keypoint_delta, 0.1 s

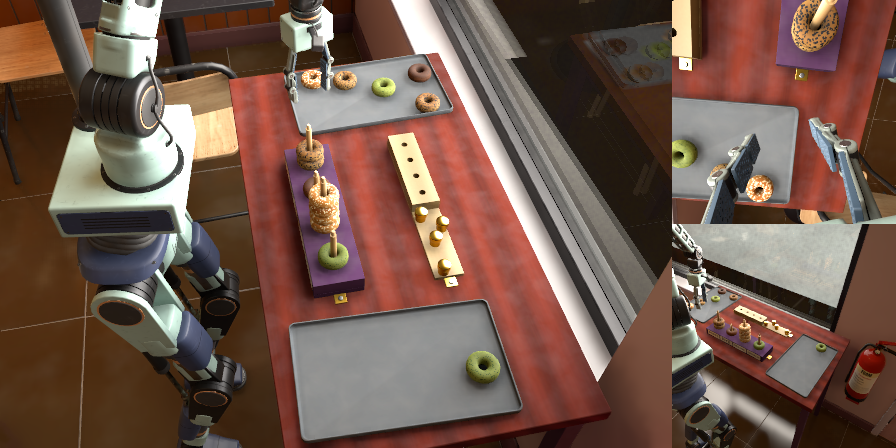R -70 982 1227, -1 100 -1, -84 -1 -54, 70. Base. Camera 1113, -1 76 64, 100 1 0

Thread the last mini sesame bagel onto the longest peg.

R500512551500499502500500501 B500500500
